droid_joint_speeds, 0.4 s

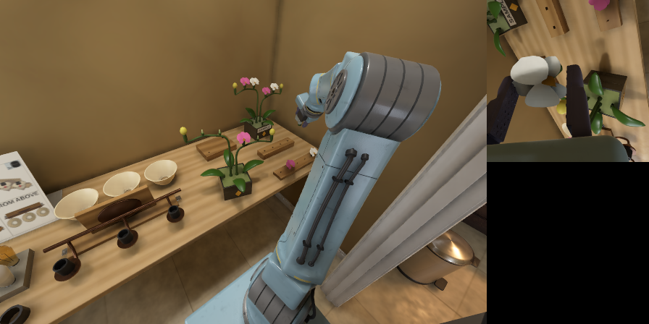R joints 81 16 32 101 -11 42 -138, 394 -422 332, 41 -30 -86, -86 18 -47, 48. Torso joints 480. Camera 9 137 695, 61 -43 -66, -58 -82 0

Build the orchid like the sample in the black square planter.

[-0.50, -0.32, -0.07, 0.38, -0.26, -0.16, 0.92, 0.47, 0.000]
